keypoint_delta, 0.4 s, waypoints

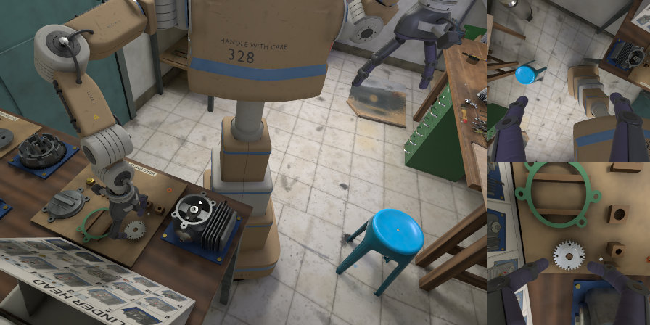R -230 748 413, 0 100 0, 38 0 93, 56, tips 0 -38 138, 0 34 134. L 340 305 527, 0 100 0, -100 0 -9, 126, tips 0 75 146, 0 -74 147. Base. Camera 790, 8 74 67, 99 -10 0

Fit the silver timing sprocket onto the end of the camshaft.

R500503501503500505496501493t500503501i500495499 L500500500500500500500500500 B500500500
